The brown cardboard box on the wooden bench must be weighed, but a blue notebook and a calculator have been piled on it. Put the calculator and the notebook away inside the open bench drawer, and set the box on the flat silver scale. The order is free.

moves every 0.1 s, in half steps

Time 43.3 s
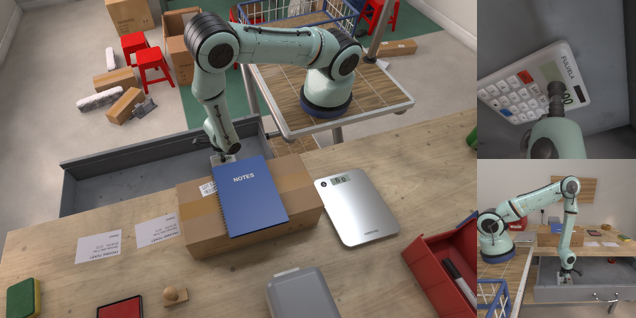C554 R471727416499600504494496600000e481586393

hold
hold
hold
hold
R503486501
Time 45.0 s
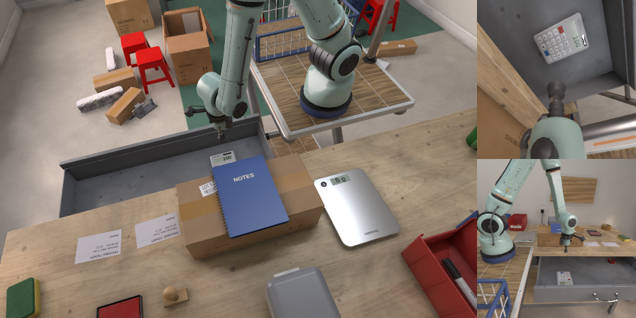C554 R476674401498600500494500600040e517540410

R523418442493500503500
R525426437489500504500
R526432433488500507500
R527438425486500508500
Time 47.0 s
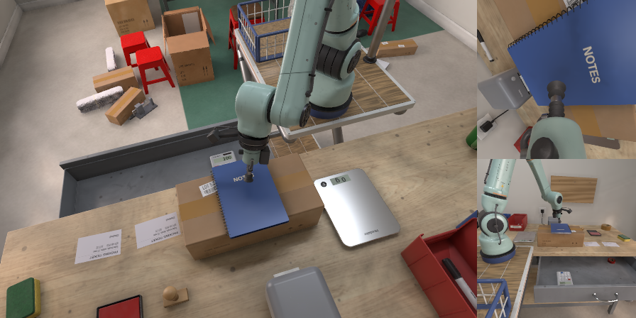C554 R497648342486591460491539592040e543531407

R497518497528500489460
R497516499528500489500e495516457
R497514499528500489500e493518458
R499516498529500491500e485520461
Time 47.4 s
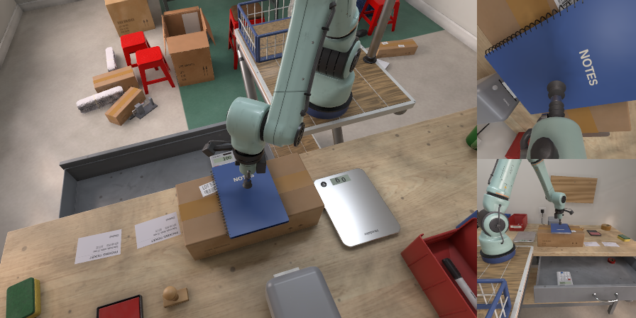C554 R496653341494598483493517598000e541535398

R500516500527500492500e484520463
R500518500519500493500
R501522502513500495500
R501520504507500497500
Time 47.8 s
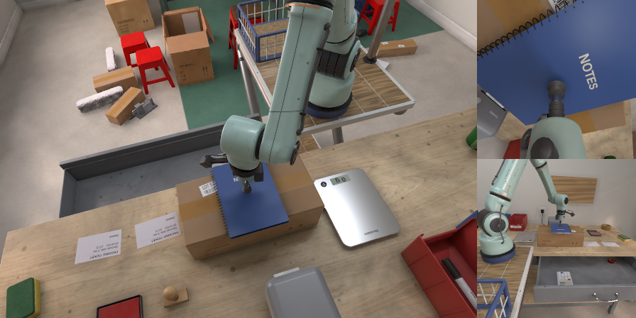C554 R496658341500600499494501600000e537539390

R503514501
R501508502
hold
R501500502
hold
R501496502
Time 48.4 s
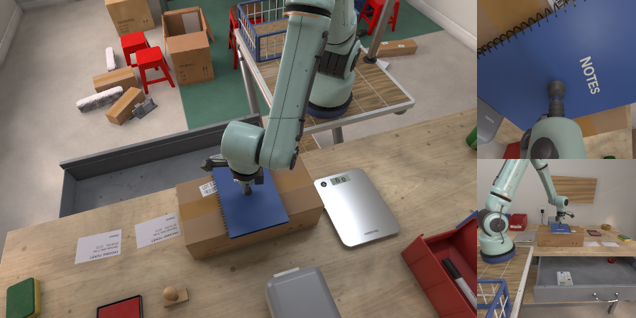C554 R496660341500600500494500600000e536540389

R499476503
R494454507
R476442522500506500500
R455444539500514500500
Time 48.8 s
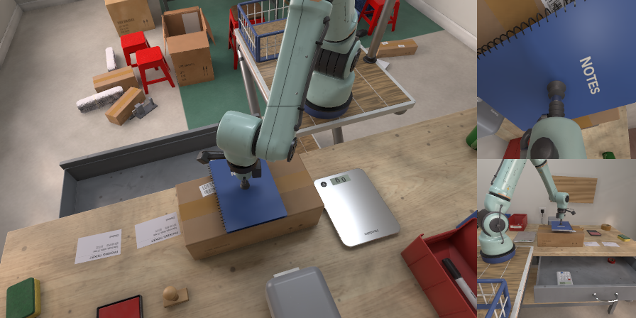C554 R493652343500600500496500600000e538537394

R437464554500522500500
R427484562500530500500
R428496559500536500500
R433498555500538500500
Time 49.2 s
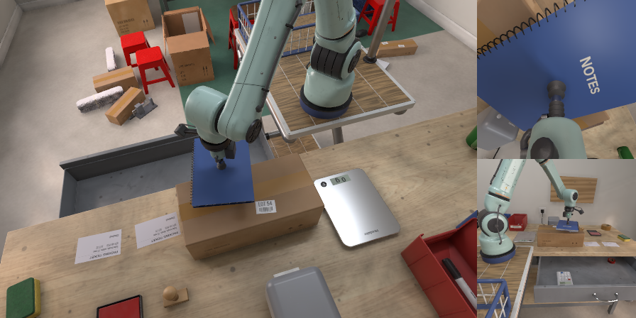C554 R478648355500600500518500598000e534536399

R439500553500536500500
R442498550500536500500
R445498546500536500500
R447500546501534502500
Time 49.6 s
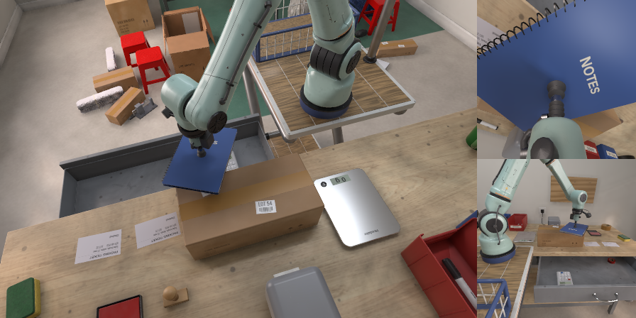C554 R465648366501600500545500589000e528538400

R447502546501534502500
R449502545500536500500
R449506545500536500500
R449510545500536500500
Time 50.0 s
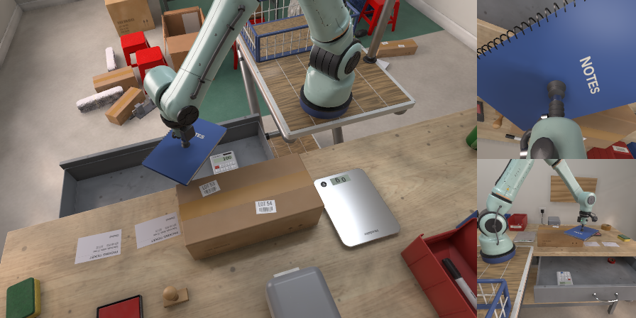C554 R453650375500600500568500574000e521541400

R450516544500536500500
R452520542501536502500
R452526542501536502500
R454532541500534500500
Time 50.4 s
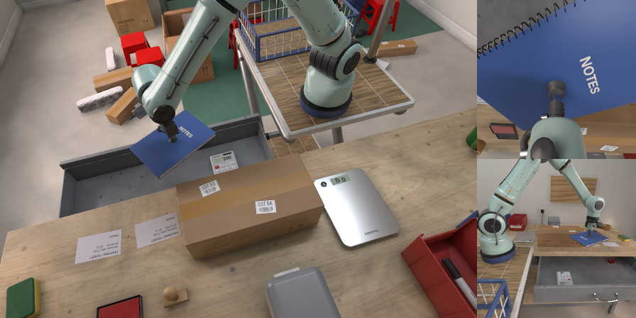C554 R441655385500600500586500552000e513547398

R455540539498534501500
R457550538498536501500
R461562534500536500500
R466572530500536500500
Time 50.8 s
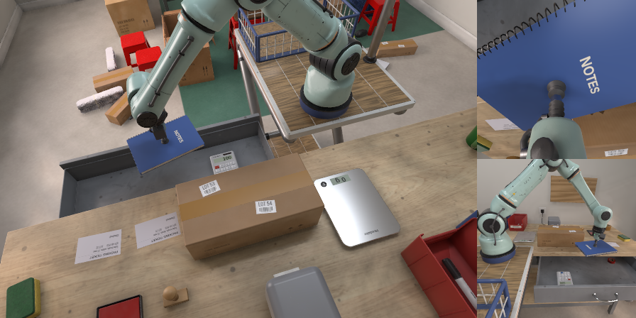C554 R431667392501600500597500526000e501556397

R471582526501532502500
R478592521501526502500
R486598514500516500500
R493600509
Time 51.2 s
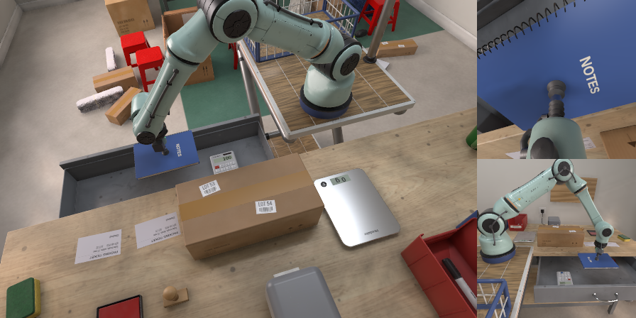C554 R426688397500600500600500506000e490571394

R498598505e460572485
R501594504
R503588501
R501578502
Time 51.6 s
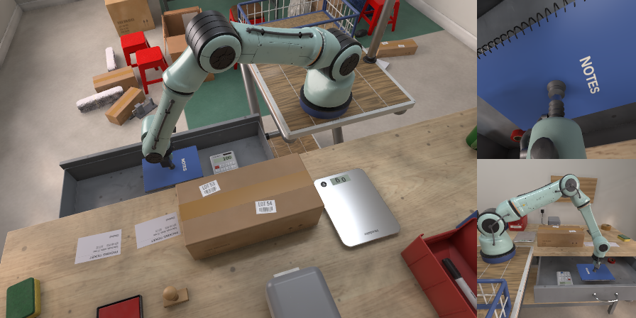C554 R426711397500600500600500506000e481586391

R503566501
R502554499
R501542502
R501532502
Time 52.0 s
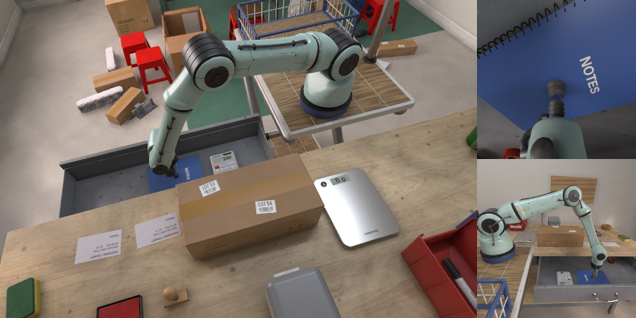C554 R426724397500600500600500506000e477597391

R503520501
R503512501
R501504502
hold
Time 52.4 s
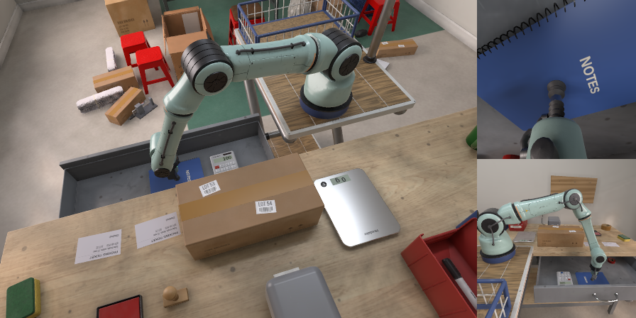C554 R426728397500600500600500506000e476600391

hold
R501502502500500500530
hold
hold
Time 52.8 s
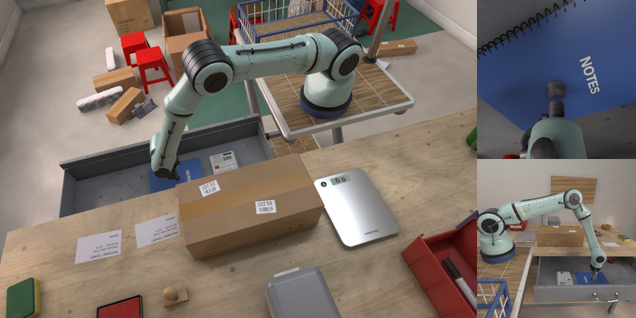C554 R426728397500600500600500506040e476600391

hold
hold
hold
R503486501
R503464501
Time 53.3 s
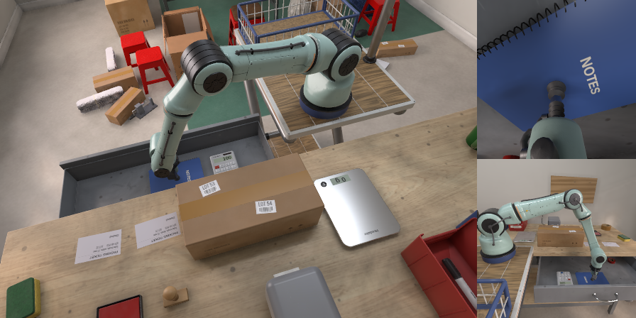C554 R426727397500600500600500506040e476599391

R503438501
R504418500499500503500
R509404496498496505500
R514396491497488508500
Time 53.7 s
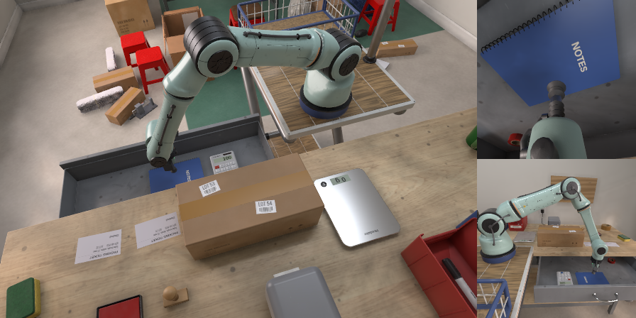C554 R427711397498600499600502508040e482585392

R520396486497480514500
R526402484496474519500
R529408480497470520500
R532418477497470520500
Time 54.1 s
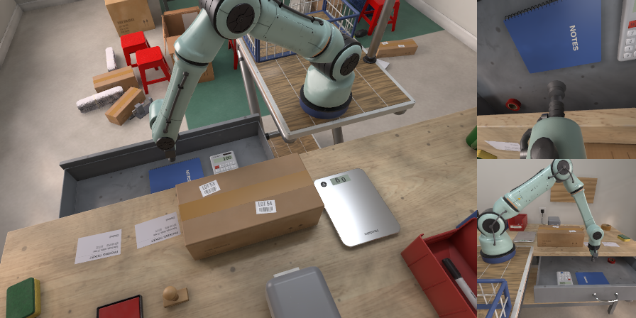C554 R432689393485599495595515526040e495564394

R534426477497470520500
R536430476496470523500
R537434473498472522500
R537438473498472522500
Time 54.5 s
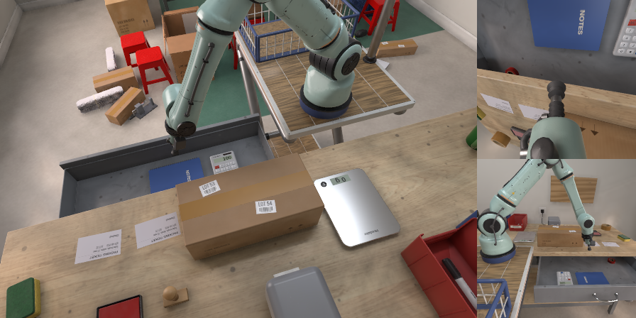C554 R438675388472595488585530544040e508550398

R541442472498470522500
R544444470498470522500
R547448467498472522500
R549452465500472522500
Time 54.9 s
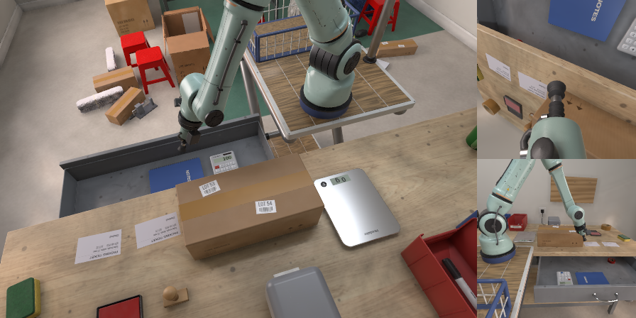C554 R448663380460589479566544561040e522540401

R552456463500470522500
R557462459498470522500
R562466455499470520500e554478507
R567470451500468517500
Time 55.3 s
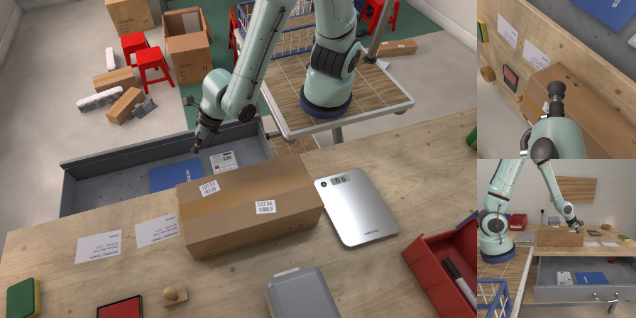C554 R462653370451581467540554574040e535535402

R573476445501466515500
R582484439504466509500
R584490440506468504500
R579496442506470500500
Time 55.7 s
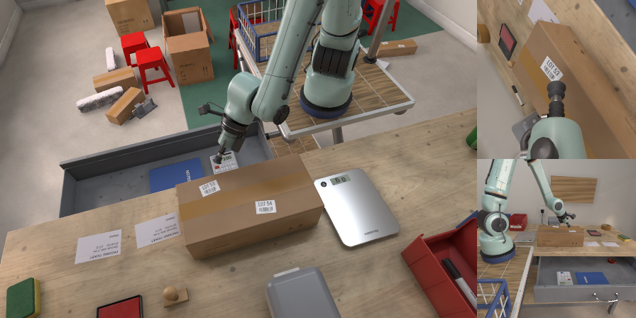C554 R477649358454578458517555582040e547532402

R572502447506474498500
R562502455504480499500
R552502463501486497500
R544502469499492496500
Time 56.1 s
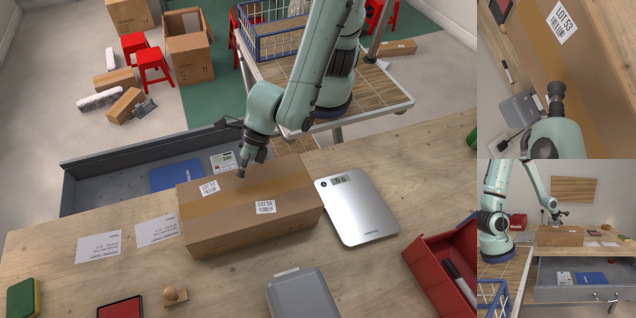C554 R493650346463580453502551586040e552532399

R531500480
R514498492
hold
hold
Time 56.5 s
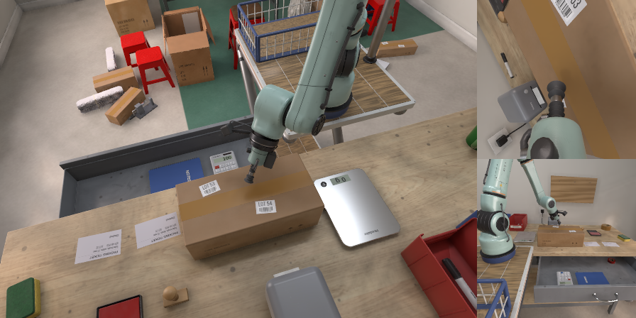C554 R497650343465580452501552586040e555532398

R496504500508500493500
R495510498518500487500
R496512495523498483500
R496512495525498482500
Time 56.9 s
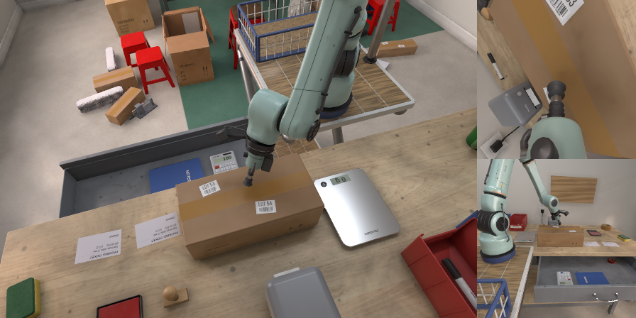C554 R496652342470587460504543590040e553533395

R495512498525500482500
R499512496525500480460e492518467
R497512499526500479500e488520464
R497512499527500481500e483520466
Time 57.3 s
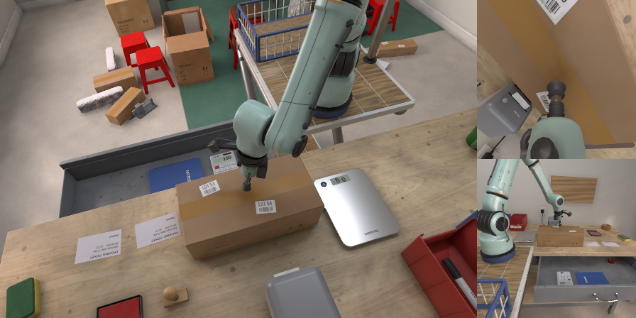C554 R495656341486597481509521597000e551537388

R497512499523500483500
R499514498521500483500
R500516500518500487500
R501518502512500491500
